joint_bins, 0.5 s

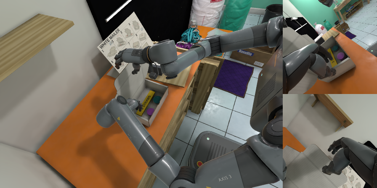R joints 59 13 -51 95 -1 -84 56, 644 100 1172, 48 -3 -88, 86 19 47, 57, tips 17 10 124, 27 83 124, 6 84 124, -16 83 121. L joints 33 45 -19 90 92 -87 -62, 572 202 969, 0 -12 -99, 1 99 -12, 32, tips 17 -22 123, 26 -71 124, 6 -71 124, -15 -71 121. Torso joints 722. Camera 290 452 1641, 38 -44 -81, -86 -48 -14

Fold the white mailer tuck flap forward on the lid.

126 129 127 126 126 133 129 124 128 133 128 128 122 128 128 123 128 128 123 128 126 125 125 123 125 131 122 86 128 128 128 128 128 128 128 128 128 128 128 128 128
